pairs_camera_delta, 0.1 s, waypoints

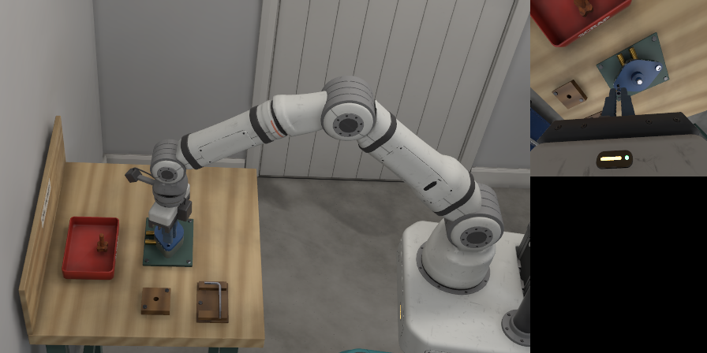R -208 128 1772, -8 71 70, 33 -65 69, 8. Camera 1427, 9 -71 -70

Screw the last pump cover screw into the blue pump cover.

position x=-3 y=+2 z=+2 rotation rx=+0.0 ry=-0.9 rz=-0.2 grip=-7
